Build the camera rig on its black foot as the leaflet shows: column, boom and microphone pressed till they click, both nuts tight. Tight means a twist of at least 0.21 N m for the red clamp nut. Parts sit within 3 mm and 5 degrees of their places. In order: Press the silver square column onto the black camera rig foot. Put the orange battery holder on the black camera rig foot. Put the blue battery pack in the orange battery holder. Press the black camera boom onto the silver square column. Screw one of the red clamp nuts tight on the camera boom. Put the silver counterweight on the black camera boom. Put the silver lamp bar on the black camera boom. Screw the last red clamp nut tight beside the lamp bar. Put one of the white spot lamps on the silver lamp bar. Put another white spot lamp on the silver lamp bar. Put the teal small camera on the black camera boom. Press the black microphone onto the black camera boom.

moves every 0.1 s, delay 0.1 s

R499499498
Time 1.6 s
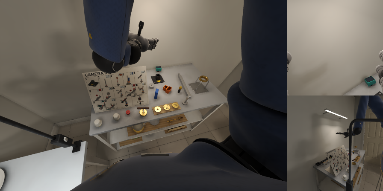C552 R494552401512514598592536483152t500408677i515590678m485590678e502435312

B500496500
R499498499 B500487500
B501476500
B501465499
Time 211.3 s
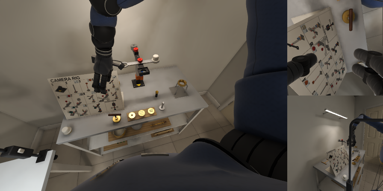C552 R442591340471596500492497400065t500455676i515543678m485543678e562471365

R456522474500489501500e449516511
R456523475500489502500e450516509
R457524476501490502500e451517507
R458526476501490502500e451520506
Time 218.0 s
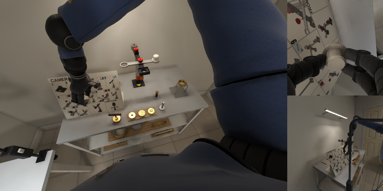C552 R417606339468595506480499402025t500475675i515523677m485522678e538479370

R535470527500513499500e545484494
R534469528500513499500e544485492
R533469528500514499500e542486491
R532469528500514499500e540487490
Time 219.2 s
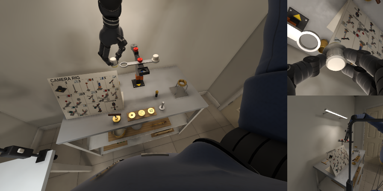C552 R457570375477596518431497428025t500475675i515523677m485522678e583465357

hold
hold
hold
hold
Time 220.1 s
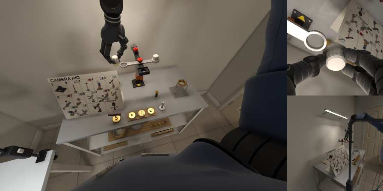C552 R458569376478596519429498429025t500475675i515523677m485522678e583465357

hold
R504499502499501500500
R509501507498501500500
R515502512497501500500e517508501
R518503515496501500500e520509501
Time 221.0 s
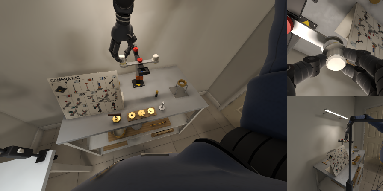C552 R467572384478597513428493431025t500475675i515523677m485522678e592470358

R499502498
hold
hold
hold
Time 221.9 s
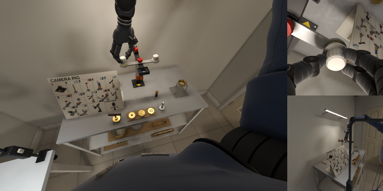C552 R467575384478597513428493431025t500475675i515523677m485522678e592472359

R500505498
R500506498
R500504498
R500504498
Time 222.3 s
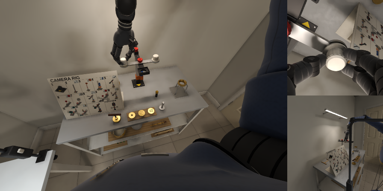C552 R467578384478597514428493431025t500475675i515523677m485522678e592473360

R500504498
R499505498
R500506498i500484495m500477491e500504502
R499499499500500500500e502502501
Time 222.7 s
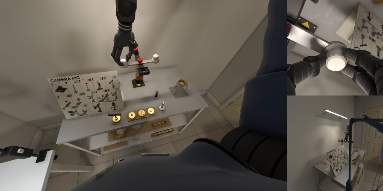C552 R467579384478596514428493431025t500475675i515522677m485522677e591473360

R500499499t500524490i500482494m500480493e502504502
hold
hold
hold
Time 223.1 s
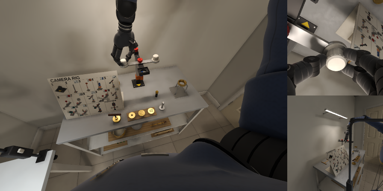C552 R467579384478596514428493431025t500475675i515523677m485522678e592474361

hold
R500499498499500500500t500520493i500485495m500483494
R500498498t500508497i500494498m500493498
Rt500499500i500501500m500501500
Rt500498500i500502500m500502500
Rt500497500i500503500m500503500
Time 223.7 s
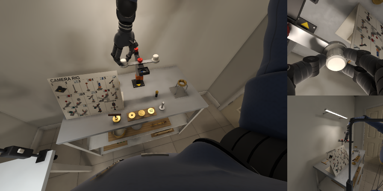C552 R468579384477597513428492431028t500474676i515524677m485524678e592474360

Rt500497500i500504500m500503500
Rt500493500i500507500m500509499
Rt500495501m500507500
Ri500504500
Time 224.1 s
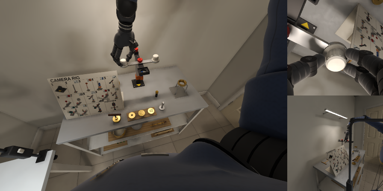C552 R468579384477597513428492431040t500468676i515530678m485530678e592474361

R499498499t500495501i500505501m500505501
R499494499t500488500i500513500m500512500
R500489499501501499500i500512500
R504481502500503499500i500508500
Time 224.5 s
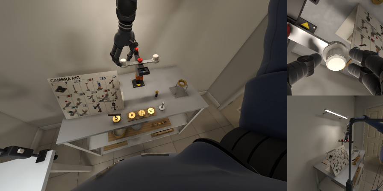C552 R468577384478597513428493431062t500457676i515542678m485542678e592473360

R509473506499507498500t500497500
R518470514497513497500e505487489
R526471522495518496500e504488489
R532475526493521495500e503489490
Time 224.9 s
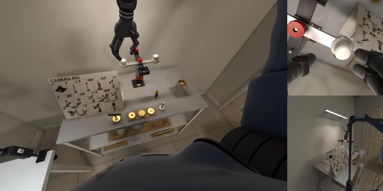C552 R474567389482598513419493442068t500454676i515544678m485545678e595468355

R536482528493523494500e500482485
R538490529493524495500e500487489
R540497528493524496500e502491492
R541509526492524496500e503497496
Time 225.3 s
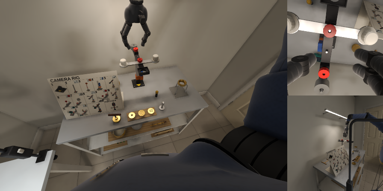C552 R491561402492600505404493474068t500454676i515544678m485545678e596462350

R538518524492524497500e505508505
R533529522492524498500e508521514
R528535521492523499500e510528518
R523540520492523500500e510533520
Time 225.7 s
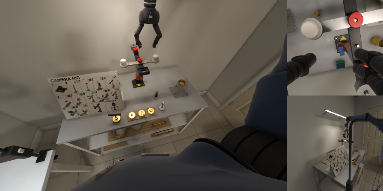C552 R506571412494600494401495511068t500454676i515544678m485545678e600469354

R517542520492523501500e509536522
R510543521493523502500e507539523
R504544522493523502500e506542522
R499544523493523503500e504544522
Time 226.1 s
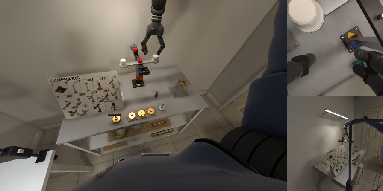C552 R513590422489598484411497545068t500454676i515544678m485545678e603485363

R494543524494523504500e504545521
R489542525495523505500e505545519
R485541526495524506500e504547518
R481538526495524507500e505549516
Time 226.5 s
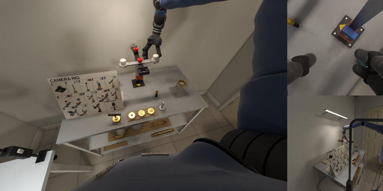C552 R510609433477595479432499573068t500454676i515544678m485545678e603504371

R478537526496523508500e505550514
R475535526497523508500e506548511
R473533526498524508500e506548509
R473530524499523509500e506548507
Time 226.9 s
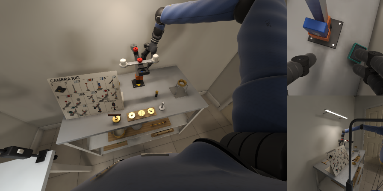C552 R498627446459590484466501594068t500454676i515544678m485545678e604523376

R474527522499521509500
R479520516500516507500
R485514516499510505500i500508500e498528504
R491511515496504502500i500513500m500505500e487518507
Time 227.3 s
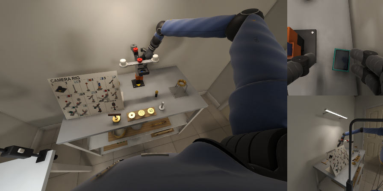C551 R490635454448585498490496599060t500454676i515534678m485540678e610538378

R495510513i500517499m500506500
Ri500520499m500508500
R497507511i500522498m500508499
Ri500525498m500508499
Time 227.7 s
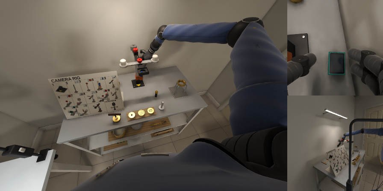C551 R489636455446584505496491600061t500454676i515533678m485542678e613541377

Ri500526498m500507499
Ri500527497
R498506514i500527497m500505500
R498508518487494496500i500527497
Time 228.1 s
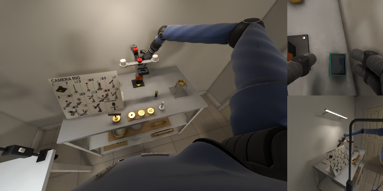C551 R489636454445583505496491600065t500454676i515537678m485546678e614542377

R498511522484492496500i500528497
R497522526484492495500i500528496m500502500
R500500502498499499500t500501500m500500499
R499501501500500500500i500526496m500498500
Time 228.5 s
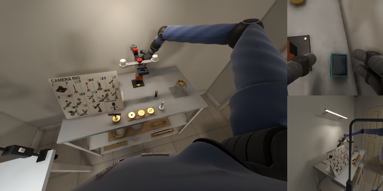C551 R489637453444583505497491600068t500454676i515542678m485548678e617543375

Rm500497500
Rm500496500
Ri500520499m500497500
R496499504t500505500i500507501m500496500
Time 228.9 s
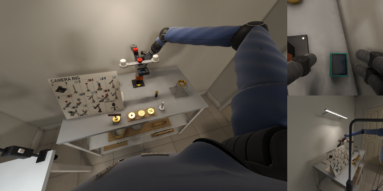C552 R490637451444582507498490599069t500455676i515547676m485545678e617544374

R496510504i500499502m500495501
R497520504t500505500i500497502e486505508
R497519502t500505500i500496501m500495500e487504507
R498509501t500505500i500495500m500495500e491504505
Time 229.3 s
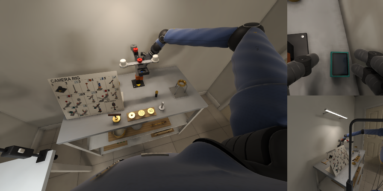C552 R490644452444582506498491600058t500460677i515541678m485540678e616546374

Rt500505500i500495500m500495500
Rt500505500i500495500m500495500
R497497499t500505500i500495500m500501500
Rt500505500i500495500m500502500
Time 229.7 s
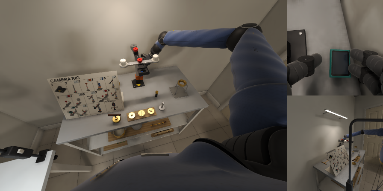C552 R489645452444583505497492600045t500467677i515534678m485535678e615546374

Rt500505500i500495500m500502500
Rt500505500i500495500
Rt500505500i500495500
Rt500505500i500495500
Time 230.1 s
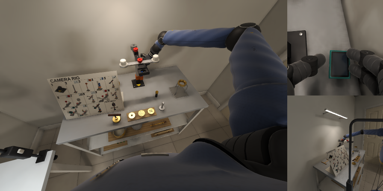C552 R489645452444583504496493600038t500473677i515528678m485537678e614545375

Rt500505500i500495500
Rt500505500i500495500
Rt500505500i500495500
Rt500505500i500495500
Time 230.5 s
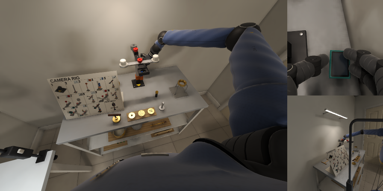C552 R489645452444583503496493600028t500479676i515522678m485537678e614545375

Rt500505500i500495500
Rt500505500i500495500
R500498499t500505500i500495500
R501498499t500505500i500495500
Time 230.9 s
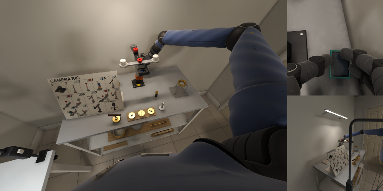C552 R489645452444583503496493600019t500485676i515516678m485537678e614545375

Rt500505500i500495500
Rt500504500i500495500
Rt500503500i500495500
Ri500499500m500498500
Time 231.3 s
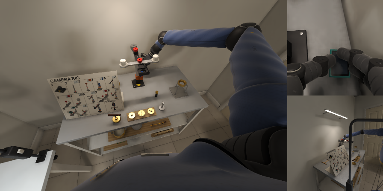C552 R490644452444583504496493600011t500491677i515511678m485537678e614545375

Rt500508496i500494497m500492498
Rt500501500i500497500m500495500
Rt500499501m500495500
Rm500496501
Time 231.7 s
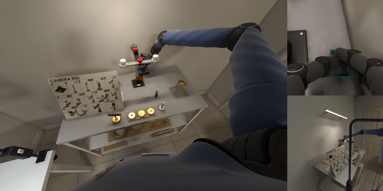C552 R490644452444583504496493600004t500494676i515508678m485532678e614545375

Ri500499500m500495500
Rm500495500
Rm500495500
Rm500495500
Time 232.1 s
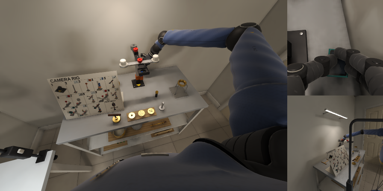C552 R490644452444583504496493600003t500492677i515507678m485528678e614545375

Rm500495500
Rm500495500
Rm500494500
Rt500504498i500496498m500497499
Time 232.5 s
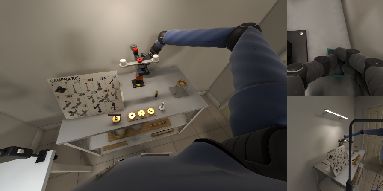C552 R490644452444583504496493600001t500492677i515507678m485524678e614545375

Rt500514493i500489495m500490496
Rt500522488i500482491m500484493
hold
Rt500510494i500487494m500496499
